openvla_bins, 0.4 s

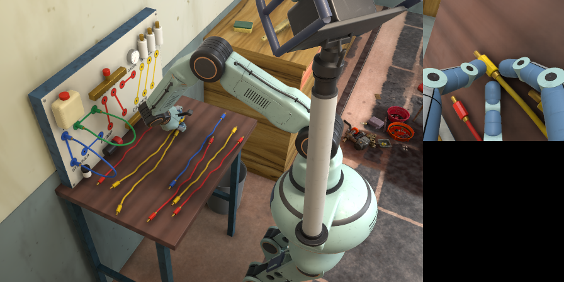R -128 -79 1645, 30 6 95, -31 95 4, 17, tips 0 -17 147, 15 7 146, -15 7 145. Base. Camera 1948, 1 -72 -70

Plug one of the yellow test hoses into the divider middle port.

128 128 128 128 128 128 0 128 130 127 120 124 125 138 123 125 128 128 128
